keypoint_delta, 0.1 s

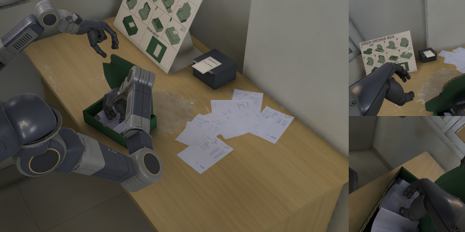R -188 1041 1145, 1 100 -1, -75 1 66, 30, tips 15 24 124, 24 69 125, 7 69 125, -10 40 66, -21 39 60. L -218 889 1318, 42 89 -15, -63 17 -76, 34, tips 15 -22 124, 24 -71 125, 6 -71 125, -10 -40 66, -21 -39 59. Base. Camera 1060, 0 67 74, 100 0 0

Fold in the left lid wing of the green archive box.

R500506500503499495497499501t500501500i501502501m500502501r499500500l500500500 L501501500500499499500499499t500499500i500501500m500501500l500500499 B500500500
